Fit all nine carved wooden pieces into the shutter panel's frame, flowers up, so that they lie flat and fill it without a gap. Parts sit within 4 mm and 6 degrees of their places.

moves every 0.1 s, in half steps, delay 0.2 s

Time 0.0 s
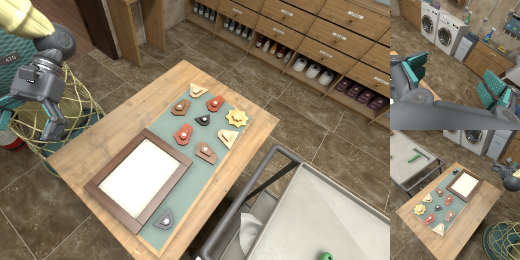C558 R410600303481538410402491517112e351481338

hold
B500500505
B500500518
R502500501 B500500535
B500500549
R503500503 B500500559
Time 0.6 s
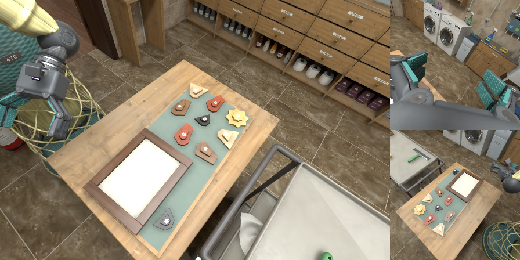C558 R417600308487539409401491511112e355481341

B500500565
R500498502 B500500565
B500500560
B500500549
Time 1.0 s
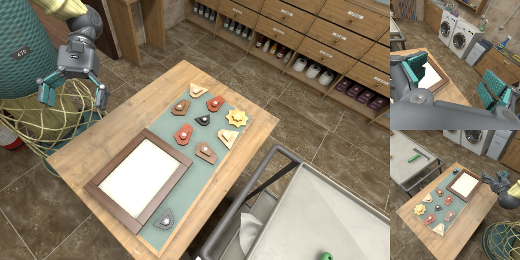C558 R438600333506538408401491490112e370481350

R498500499 B500500535
B500500518
hold
R497500497
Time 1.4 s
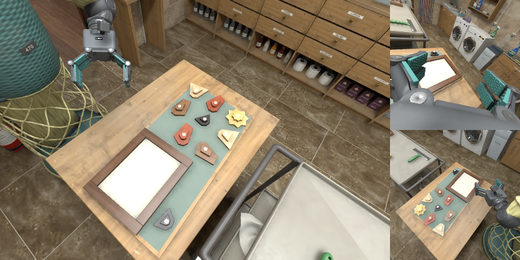C558 R445600345514538409402491482112e377481357

hold
hold
hold
R515506500502494500460
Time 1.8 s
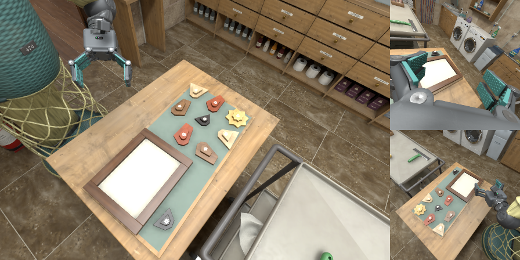C558 R445600344514538409402491481112e377481357

R531514500506488500460
R546520501509482502460
R556524500511476501465e513512462
R560526499515472502500e512512448
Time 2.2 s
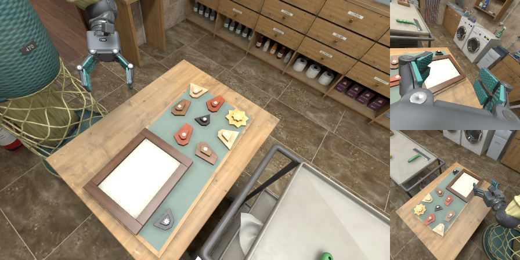C558 R451603344521542412404492473073e378482355

R560526499516468504500e506510443
R556526500516466504500e503512439
R554524503516466504500e501514438
R554524501516468504500e500516436
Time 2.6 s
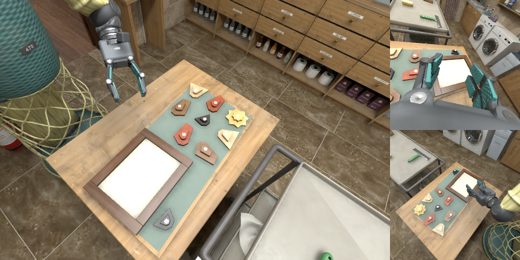C558 R464609344538552423413493452064e381485343

R553524499516468506500e502518434
R553524499514466507500e501520432
R552524501515466509500e503524431
R552528501513466509500e504528433
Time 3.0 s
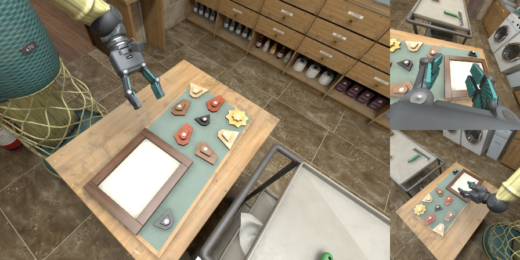C558 R476614344551561440427495432064e382489330

R553528499513468509500e507532436
R553530499513468511500e510534440
R554532503511466512500e512536443
R554536503511466510500
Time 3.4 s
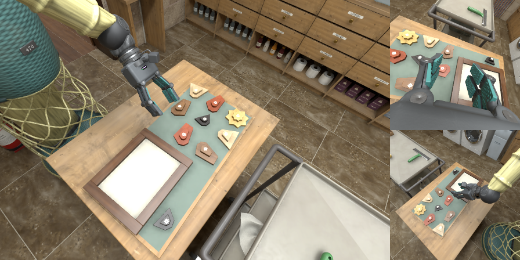C558 R489622344558572462448497415064e384495317

R552540503509470510500
R546542503507474511500
R536540503506478509500
R521536501505484505500e516532475
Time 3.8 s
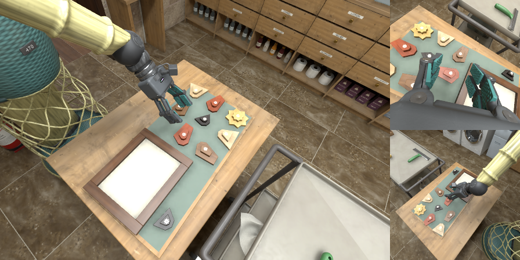C558 R498629345559578477465498406064e389503310

R510528499503490503500e511526479
R504516501502494501500e508514490
Re501502498
hold
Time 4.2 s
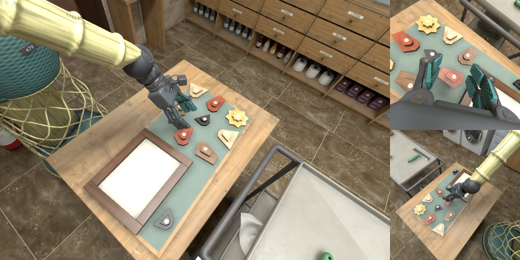C558 R502636345558580484473500404064e392508306

hold
R501518498
R502536493
R504550491500500502500e524534488
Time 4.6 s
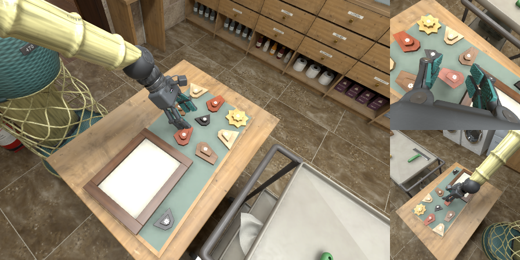C558 R502638345558580484474500404064e392509306

R503554489500502502500e525538483
R500548492
R499534494
R500516498
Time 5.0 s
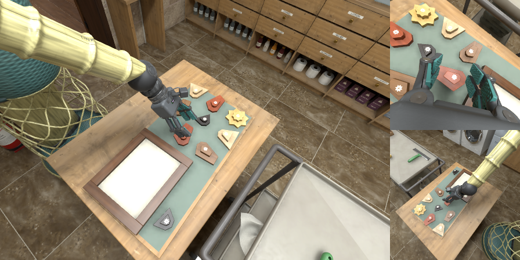C558 R502648343557581484473500404064e397516304

hold
hold
R499500502
hold
R498504500
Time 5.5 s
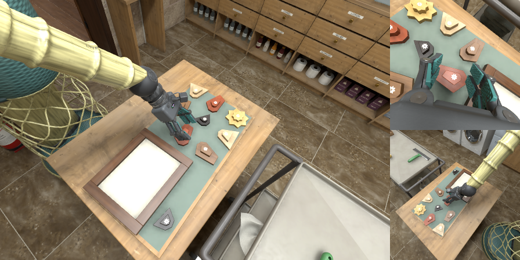C558 R502650342557581484473500404064e398518304

R498508500
R500512500
R500512500
R500512500
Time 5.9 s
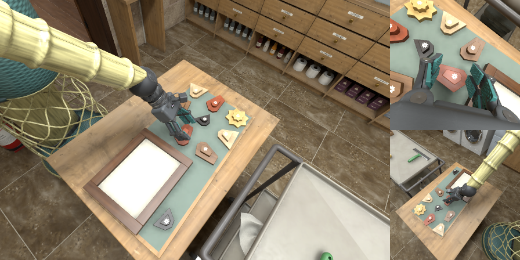C558 R502652342557581484473500404064e399519304

R500510500
R500510500
R500510500
R500508500
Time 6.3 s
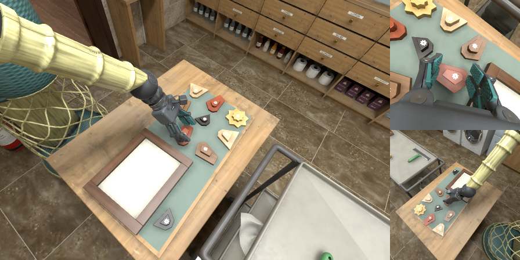C558 R502654342557581484473500404064e400520303

hold
R499500502
R499498502500500500460
R500500500500500500460
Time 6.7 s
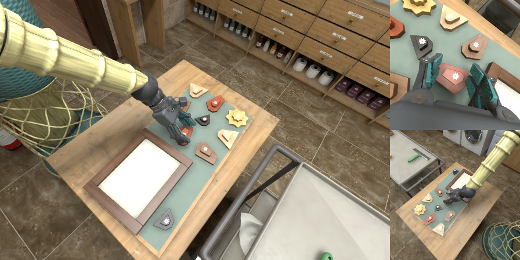C558 R502655342557581484473500404064e401521303

R500500500500500500460
R500500500500500500460
R500500500500500500490
R500500500500500500490
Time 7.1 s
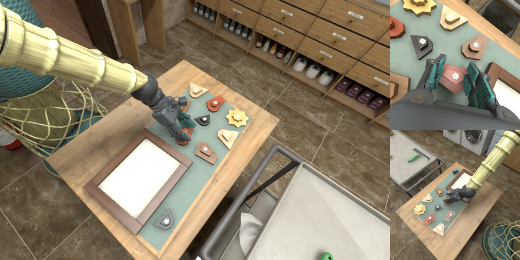C558 R502655342557581484473500404049e401521303

R500500500500500500490
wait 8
R500484502e494492500
R496466501e482478501
R480452493e466464494
R460450481500498500500e452458481
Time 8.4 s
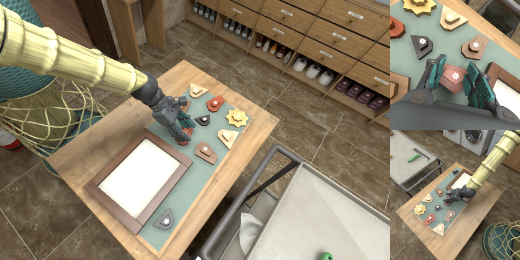C558 R502653342557581484473500404049e399519303

R440462468e441464463
R426480459500496502500e435476448
R418492455
R416498455500496500500
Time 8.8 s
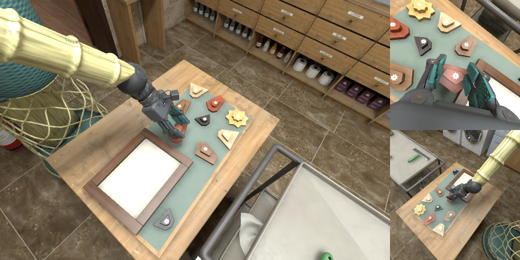C558 R492644337557580485474500403049e386512295

R420502460
R429504462500498500500
R440510468e453508454
R454514474e465514461
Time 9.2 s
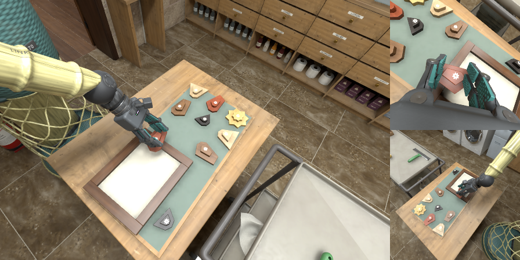C558 R472644327558580487477501403049e372510283

R473518484e484514477
R488518495e499514486
hold
R500502500
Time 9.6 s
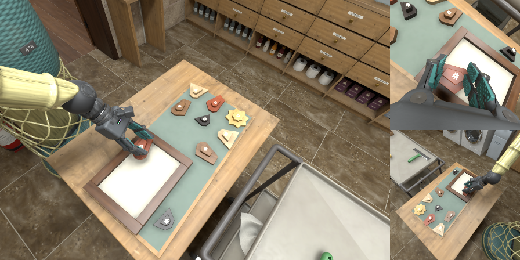C558 R465647323558580487477501403049e368514277

R500500500500498500500
hold
hold
R500500502
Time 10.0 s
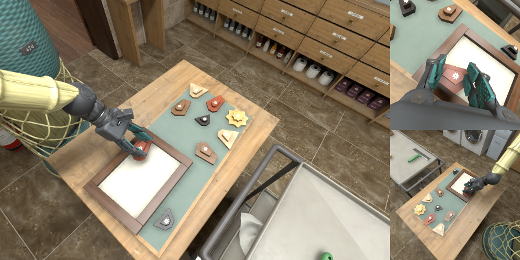C558 R465648323558580487478500403049e368514276

R500504502
R500508500
R502510500
R500510500
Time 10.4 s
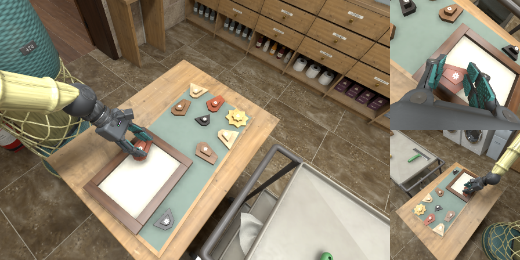C558 R465649323558580487478501403049e368515276

R500510500
R500510500
R500510500
R499508502
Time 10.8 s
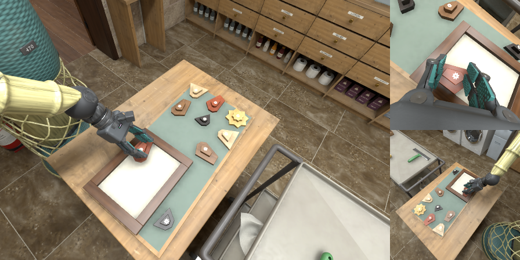C558 R465651323558581487478500403049e370517275

R499506504
R499504504
hold
hold
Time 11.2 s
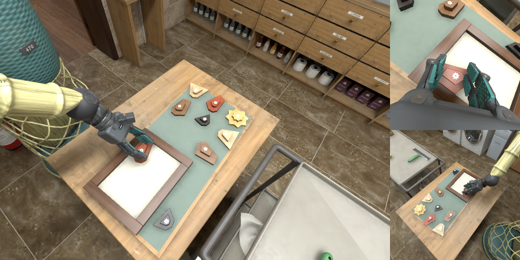C558 R465653323558580487477500403049e371518275

R500500502500500500510
hold
R500500502
hold
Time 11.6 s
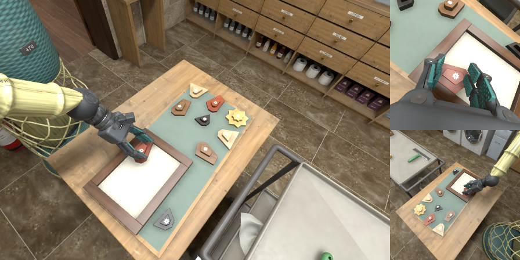C558 R465653323558580487477500403059e371518275

hold
hold
R500484502500498500500
R504466507500496500497
R515458527500492500500
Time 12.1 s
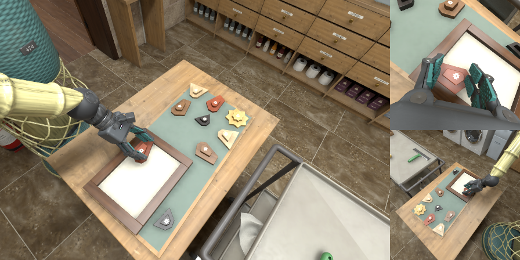C558 R465652323558580487478500402059e370517275

R530462552500484500500e514468540
R545476571500478500500e533478547
R552488582500476500500e546488552
R555494587500472500500e552496551
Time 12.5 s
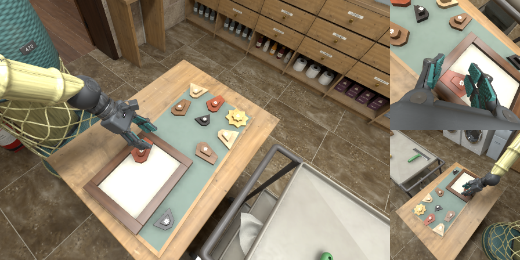C558 R471644333559580494489500401056e373510284

R554496590500468498500
R553498588500468498500
R554502590502466500500
R556500591502466500500
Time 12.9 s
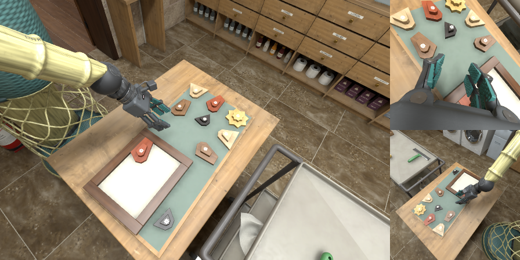C558 R483644352559580506511500401056e385509297

R554498590501466498500
R553498588501466498500
R553500588501466498500
R553500588500466500500
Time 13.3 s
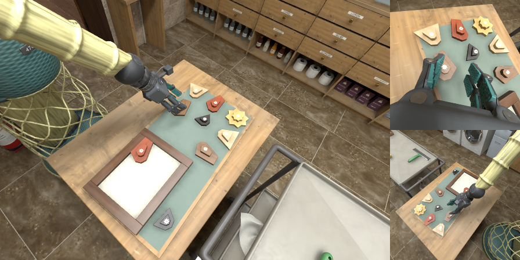C558 R495644372556580522536501407056e396507315

R553500586500468500500
R552502584501474498500
R548508575501478498500
R540516560500480500500
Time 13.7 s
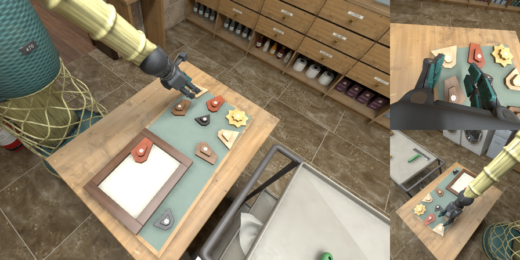C558 R507644391550579535557501418056e405507340

R531522550500486500500
R519524532501492498500
R507524513501494498500
R502514500
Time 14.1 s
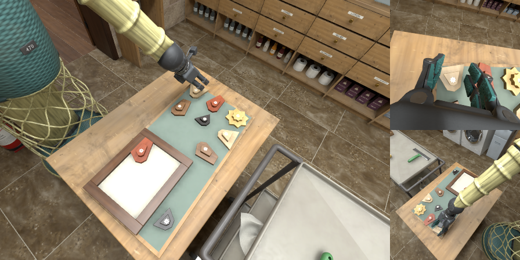C558 R514648403545579540566501425056e411512351

hold
R500498502
hold
hold
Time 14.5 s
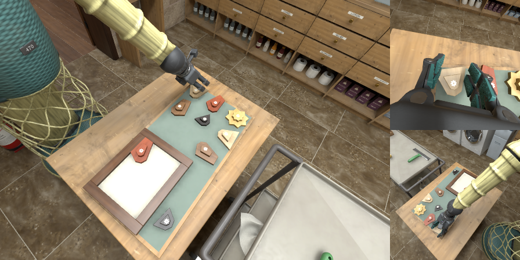C558 R514650403545579541567501425056e413514350

R500500498
R498498499
hold
hold
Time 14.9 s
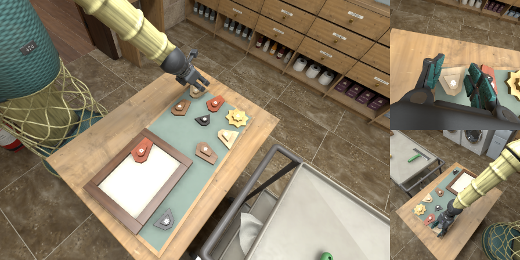C558 R514650402545579541567501425056e413514349

R500500500
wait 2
R500502500
R499506502
R499510502
R499510502
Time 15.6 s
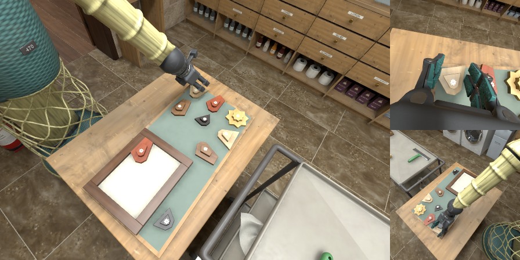C558 R514651402545579541567501425056e413515349

R500510502
R500510500
R500512500
R500512500
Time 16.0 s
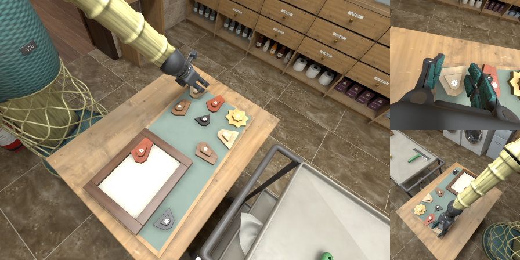C558 R514653403545579541567501425056e414516347

R500508500
hold
hold
R500500500500498500460
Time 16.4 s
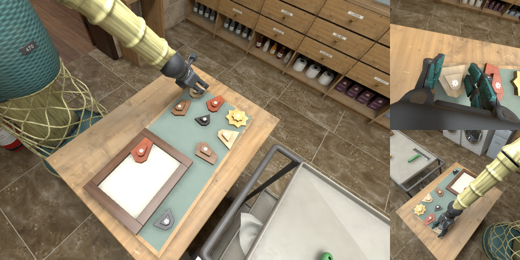C558 R514655403546579541567501425056e415518346

R500500500500498500460
R500500500500500500460
R498500500498500500460
R500500500500500500490
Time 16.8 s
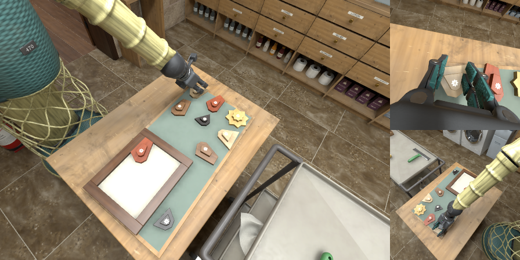C558 R514655403545579542567501426041e415518346

R500500500500500500490
R500500498500500500490
R500500500
R500500500
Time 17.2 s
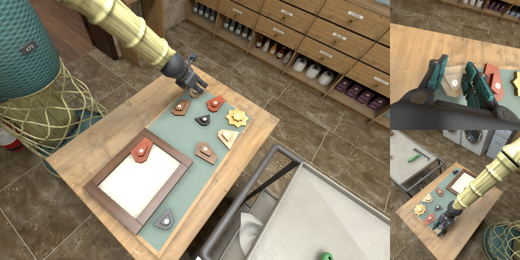C558 R514655402545579542567501426041e415518346

hold
hold
R500482500
R498464499
R491446482500502500500
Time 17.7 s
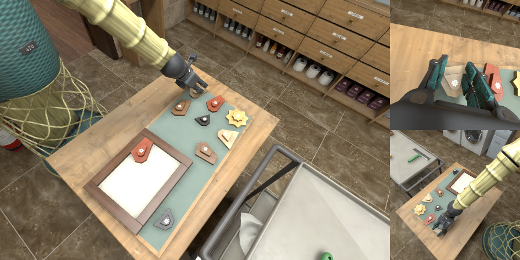C558 R514655402545579542567501426041e414517347

R482442461500504500500
R471456433500504500500
R462476415500504500500
R460490407500504502500
